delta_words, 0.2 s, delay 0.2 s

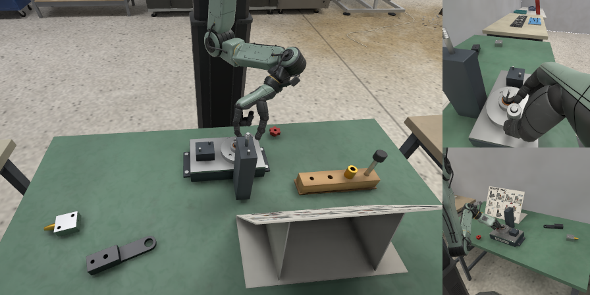R 99 564 580, -1 85 -53, -100 0 3, 23, tips 19 27 149, 20 86 150, 8 52 86, -13 49 76. Base. Camera 677, 1 73 68, 100 -2 0

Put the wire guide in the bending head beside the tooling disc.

R up 30 away 19t500500500i499499500m500500503r500500503
